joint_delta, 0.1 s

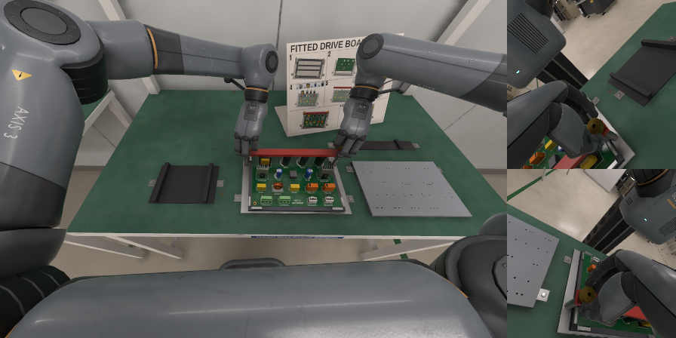R joints 76 83 -73 105 132 -102 -117, 445 -294 85, 1 1 -100, -92 38 0, 27, tips 17 25 124, 25 69 125, 6 68 125, -13 40 65. L joints 105 31 -108 71 -40 99 32, 461 3 86, 1 0 -100, 96 -27 1, 27, tips 17 -25 123, 26 -69 125, 6 -68 124, -13 -40 64. Torso joints 545. Base. Head -3 56. Camera 121 -4 476, 56 -3 -83, -5 -100 0

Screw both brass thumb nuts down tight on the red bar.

R521459484528428419347481t500506500i500497500m500494500r500500502 L477559503538565416662493t500496500i500503500m500504501r500500503 B500500500
